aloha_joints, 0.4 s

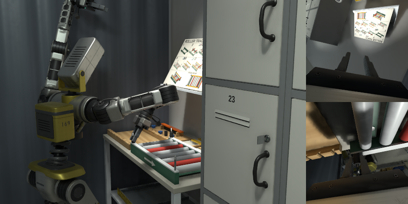R joints 118 54 -125 120 -50 78 76, 279 -181 76, -47 22 -85, -42 -91 0, 19. L joints 168 -7 129 19 111 102 162, 312 44 757, 40 -87 -28, 88 45 -13, 41. Torso joints 357. Camera -979 -1347 551, 76 63 -16, 63 -77 -1
[2.934, -0.122, 2.255, 0.328, 1.938, 1.784, 2.835, 0.37, 2.056, 0.946, -2.175, 2.093, -0.864, 1.362, 1.321, 0.17, 0.357]

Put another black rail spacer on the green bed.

[2.934, -0.121, 2.255, 0.327, 1.938, 1.784, 2.835, 0.37, 2.056, 0.947, -2.174, 2.093, -0.865, 1.362, 1.321, 0.31, 0.357]
